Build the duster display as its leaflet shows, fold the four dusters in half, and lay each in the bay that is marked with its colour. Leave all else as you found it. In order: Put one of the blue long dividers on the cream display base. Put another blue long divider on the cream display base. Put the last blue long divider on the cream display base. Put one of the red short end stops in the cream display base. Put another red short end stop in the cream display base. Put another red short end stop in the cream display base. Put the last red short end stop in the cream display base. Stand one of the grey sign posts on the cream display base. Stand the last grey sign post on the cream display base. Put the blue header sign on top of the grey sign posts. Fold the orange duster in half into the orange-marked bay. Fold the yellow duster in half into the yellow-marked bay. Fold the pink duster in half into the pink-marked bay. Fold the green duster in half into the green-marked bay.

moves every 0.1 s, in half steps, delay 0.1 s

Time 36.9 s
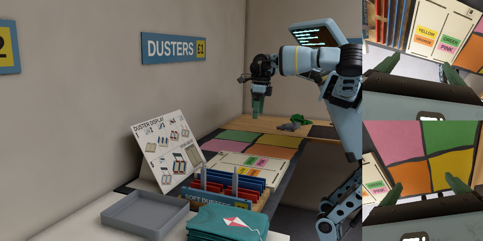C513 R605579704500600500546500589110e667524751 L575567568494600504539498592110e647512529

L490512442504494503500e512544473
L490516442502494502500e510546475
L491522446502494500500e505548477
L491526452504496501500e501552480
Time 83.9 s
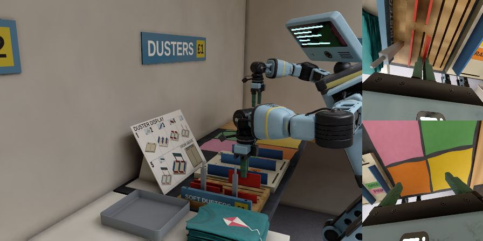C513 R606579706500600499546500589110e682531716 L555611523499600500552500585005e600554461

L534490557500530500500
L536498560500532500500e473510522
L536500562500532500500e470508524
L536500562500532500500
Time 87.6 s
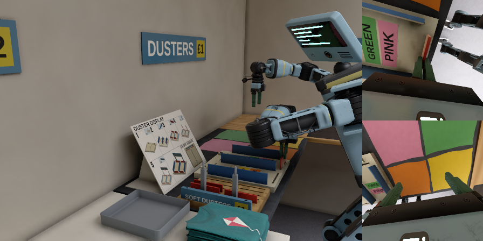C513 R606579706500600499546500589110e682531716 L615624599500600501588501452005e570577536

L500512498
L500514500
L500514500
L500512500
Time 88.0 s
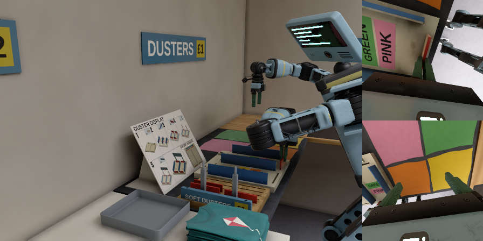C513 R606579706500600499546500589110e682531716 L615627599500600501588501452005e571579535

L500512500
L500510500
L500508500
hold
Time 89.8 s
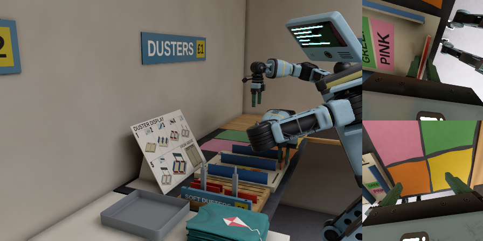C513 R606579706500600499546500589110e682531716 L615629599500600501588501452020e571579535

L500470500
L498458500
L492446497500496500500
L485442490500492500500
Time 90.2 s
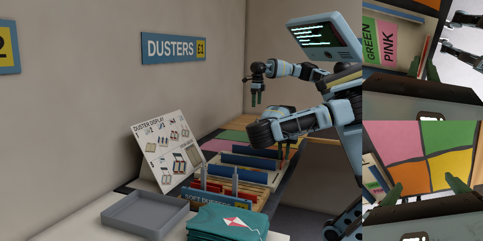C513 R606579706500600499546500589110e682531716 L615621599500600502588501453020e570575536

L465458477500484500500e489466462
L447482462500474500500
L434496454500468500500
L432500452498466500500
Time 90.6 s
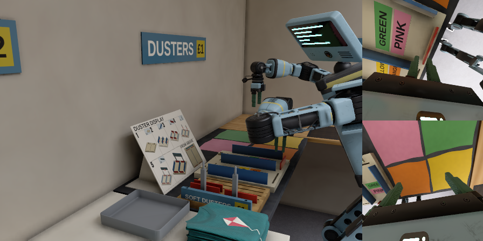C513 R606579706500600499546501589110e682531716 L606614593500600502594501467020e568570523

L430500454498466500500
L432500454500468500500
L432500452500466500500
L432500454500466500500
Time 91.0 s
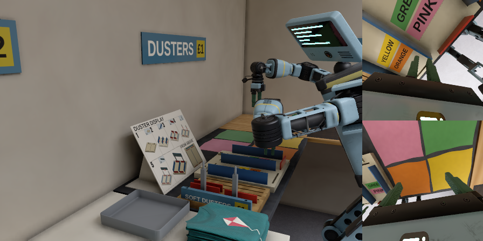C513 R606579706500600499546501589110e682531716 L591614583500600501600500492020e571568506

L432502454500468500500
L430500452500468500500
L432500452500466500500
L432500454500466502500
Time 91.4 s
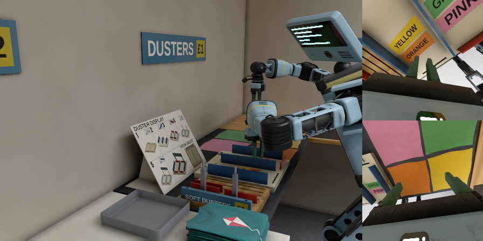C513 R606579706500600499546501589110e682531716 L575614572500600501598500517020e575566493

L432500454498468502500e515484462
L432500452498468500500e515484466
L432500452500466500500e514488470
L432500454500466500500
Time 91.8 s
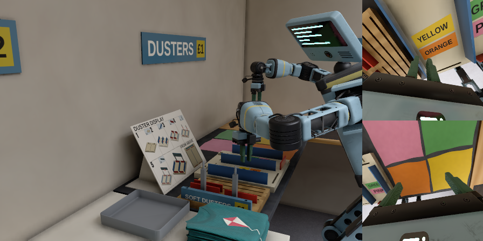C513 R606579706500600499546501589110e682531716 L560614562500600501591500542020e578563486

L432500454500468502500
L432500454500468502500
L432502452500466500500
L434500452500468500500
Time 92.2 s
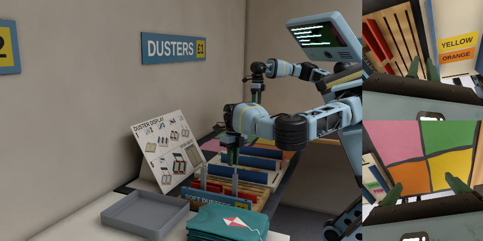C513 R606579706500600499546501589110e682531716 L545614552500600501577500563020e580562482

L432500452500468500500
L434500454500466500500
L435504457498466502500
L441510459498470502500
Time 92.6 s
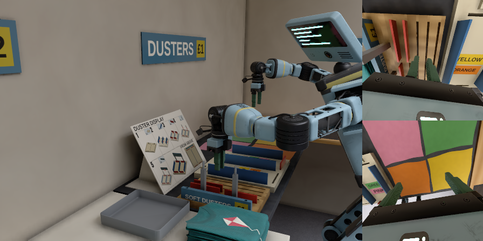C513 R606579706500600499546500589110e682531716 L530614542500600501558499581020e580562483

L457532472500480502500e497500506
L476554485500490502500e499506504
L491556493e499516506
L498550498
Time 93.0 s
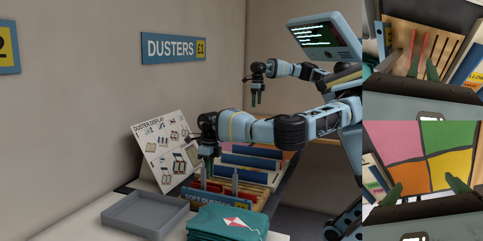C513 R606579706500600499546500589110e682531716 L522622536500600500547500588020e579564485

L500532500
L502520500
L500508500
hold
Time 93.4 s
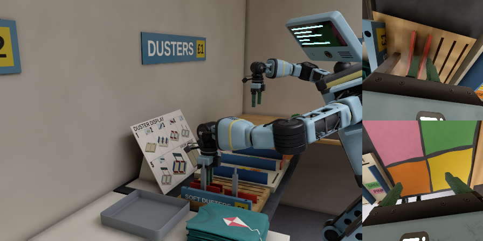C513 R606579706500600499546500589110e682531716 L522629536499600500547500588020e580566485

L500500500
hold
hold
L500500502
L499500504500500500480
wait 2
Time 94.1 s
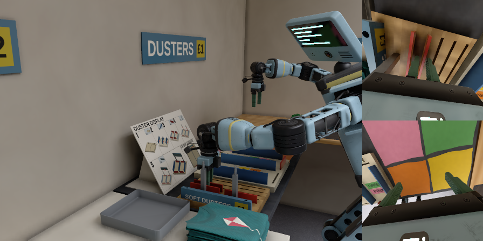C513 R606579706500600499546500589110e682531716 L522629537499600500547500588006e579566485

hold
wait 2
L500494500
L500486500
L498472500
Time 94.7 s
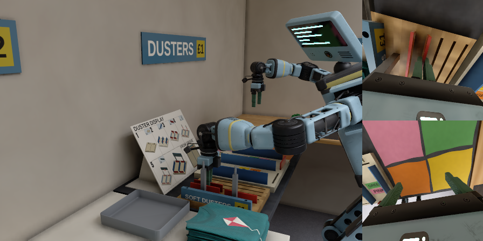C513 R606579706500600499546500589110e682531716 L522628537499600500547500588005e579565485

L500458500
L500442502
L501432504500502498500
L502442514500510498500
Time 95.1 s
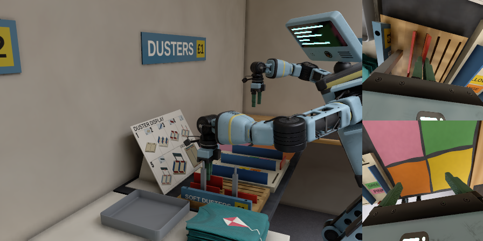C513 R606579706500600499546500589110e682531716 L522618537499600500548500588005e579562485

L504460527500520500500
L507478537500528500500
L506490543500532500500
L508498544500534500500
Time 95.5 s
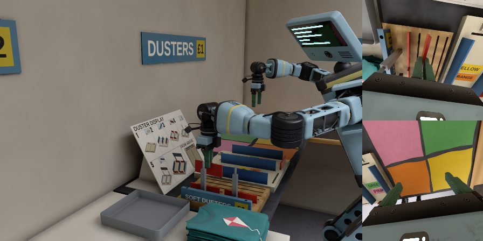C513 R606579706500600499546500589110e682531716 L523610543500600500561500579005e577561488

L508500546500534500500
L508502546500534500500e486496526
L508502546500534500500
L508500546500534500500
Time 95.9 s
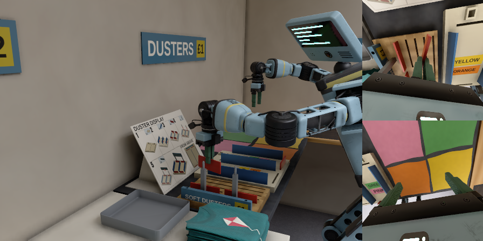C513 R606579706500600499546500589110e682531716 L525610553500600500580500560005e574561494

L508500544500534500500
L506500543502532500500
L508498546502532500500
L508498546500534500500
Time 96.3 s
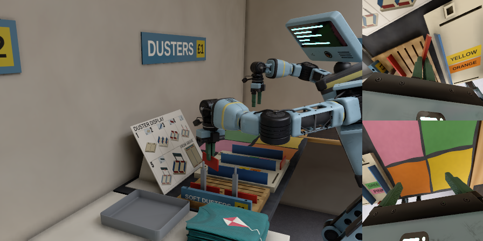C513 R606579706500600499546500589110e682531716 L526610563500600501592500538005e571562501

L508500546500534500500
L508502546500534500500
L508500546500534500500
L508500546500534500500
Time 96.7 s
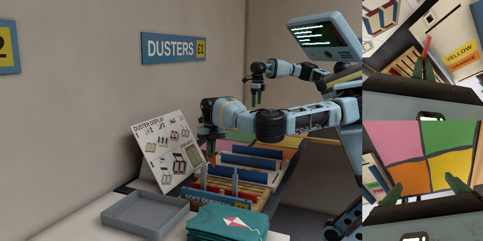C513 R606579706500600499546500589110e682531716 L528610573500600501599500512005e569562508

L508500546500534502500
L508500544500532502500
L508498544500532500500e493492533
L508500546502534500500
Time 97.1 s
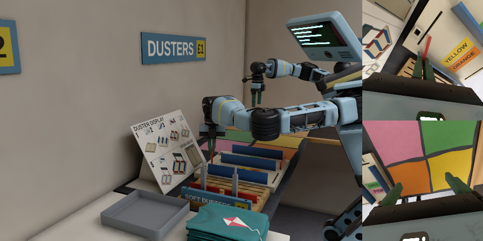C513 R606579706500600499546500589110e682531716 L530610583499600501599501487005e568562516

L506500545502534500500
L506502543500534500500
L507506539500532500500
L506524531500524500500
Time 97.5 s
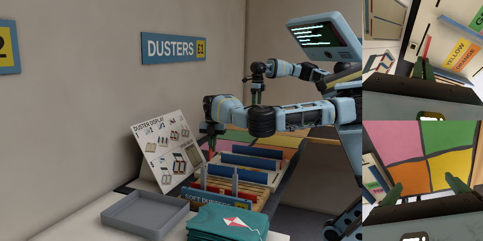C513 R606579706500600499546500589110e682531716 L531610593500600501592501462005e567562524

L503542521500514500500
L503548510
L502544502
L500532498
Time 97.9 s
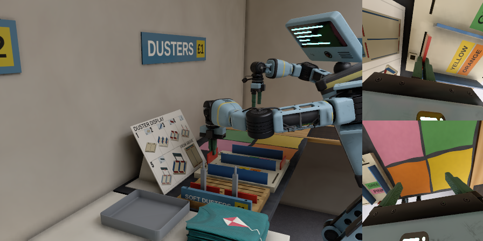C513 R606579706500600499546500589110e682531716 L532619597500600501588501453005e567566527

L500520498
L500508500
hold
hold
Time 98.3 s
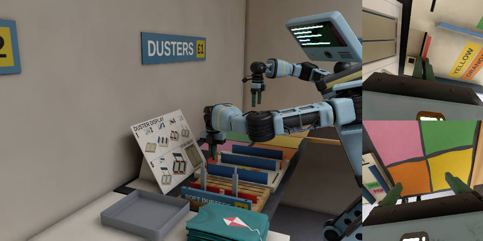C513 R606579706500600499546500589110e682531716 L532623596500600501588501453005e568567527

L500500502500502500500
L497502504
L495506503
L495508503
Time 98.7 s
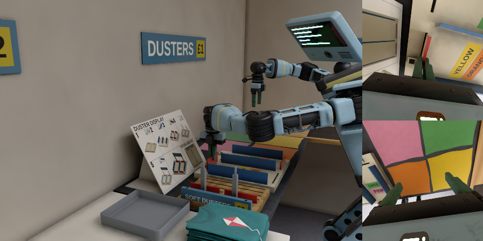C513 R606579706500600499546500589110e682531716 L532623597500600501588501453005e568568528

L497510504
L500510502500502502500
L500510500
L500510500
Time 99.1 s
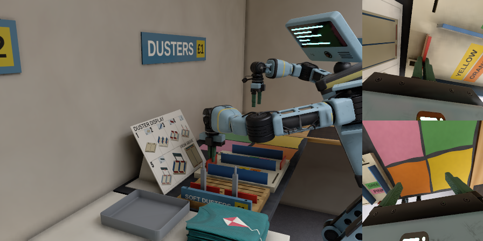C513 R606579706500600499546500589110e682531716 L531625597499600501588501452005e568569528

L500512500
L500512500
L500510500
L500510500
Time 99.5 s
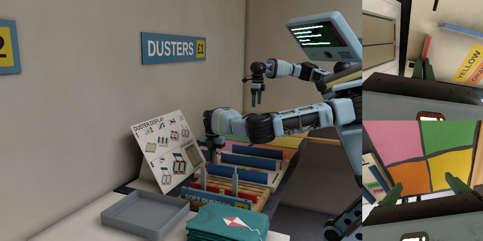C513 R606579706500600499546500589110e682531716 L531628597499600501588501452005e568570528

L500508500
L500506500
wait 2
L500502500
L500500500498500500515
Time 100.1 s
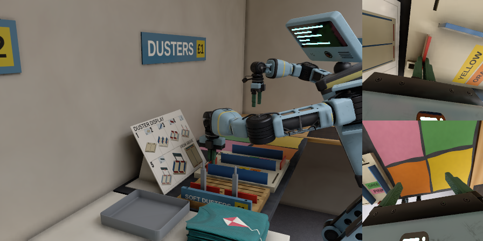C513 R607579706500600499546500589110e682531716 L531629597499600501588501452005e568570528

hold
hold
hold
hold
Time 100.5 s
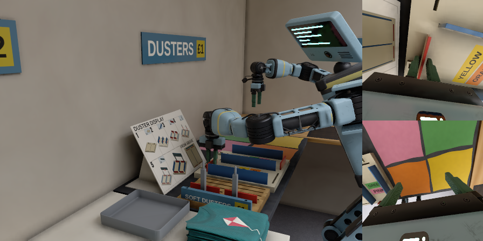C513 R606579706500600499546500589110e682531716 L531629597499600500588501452020e568570529

hold
hold
hold
hold
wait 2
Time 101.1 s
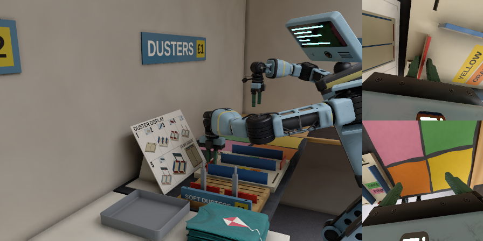C513 R606579706500600499546500589110e682531716 L531629597499600500588501452020e568570529

hold
hold
hold
hold
